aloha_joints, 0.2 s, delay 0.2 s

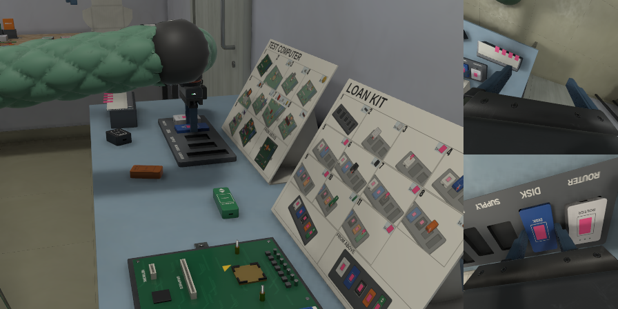R joints 99 21 -103 95 -83 80 -99, 778 61 28, 0 0 -100, 15 99 0, 53. L joints 7 115 14 116 122 -97 29, 531 519 358, 0 0 -100, 0 100 0, 110. Torso joints 503. Camera 323 -1234 466, 38 85 -36, 91 -41 0
[0.128, 2.012, 0.238, 2.022, 2.125, -1.684, 0.510, 1.00, 1.724, 0.363, -1.790, 1.650, -1.447, 1.390, -1.734, 0.48, 0.503]

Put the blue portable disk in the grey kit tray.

[0.126, 2.012, 0.239, 2.021, 2.126, -1.684, 0.509, 1.00, 1.723, 0.362, -1.791, 1.648, -1.447, 1.390, -1.735, 0.62, 0.503]
